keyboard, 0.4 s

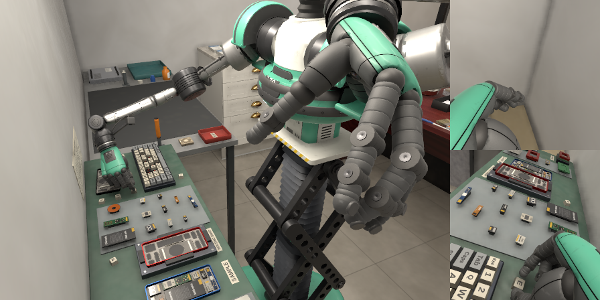R -316 598 839, 31 95 9, 28 0 -96, 8, tips 16 31 124, 16 63 125, 6 44 73, -10 40 65, -21 39 59. L 52 126 205, -65 68 -34, -42 5 91, 96, tips 15 12 123, 21 -106 124, 4 -106 125, -13 -107 122, -28 -104 102. Base. Camera 626, -1 49 87, 100 2 0

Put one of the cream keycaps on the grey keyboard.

R> f9 s4 z4 thumb -1 -4 1 index 0 3 1 middle 0 0 1 ring 0 0 1
